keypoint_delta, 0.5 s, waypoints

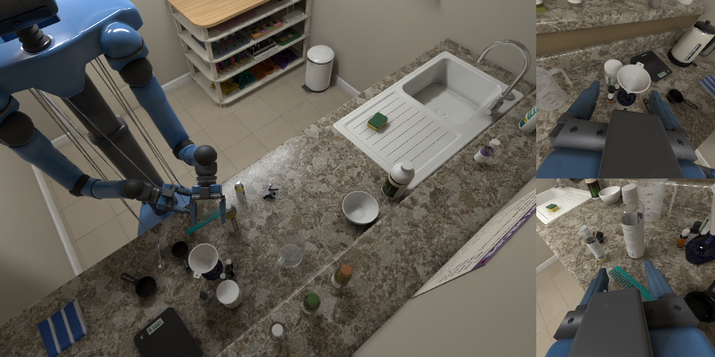R -356 1065 535, 89 44 -7, -8 1 -100, 66. L -244 941 405, 3 50 -86, -100 0 -4, 88. Base. Camera 1215, -4 86 52, 100 4 0

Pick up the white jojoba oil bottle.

R637588532458492582527490591 L500500500
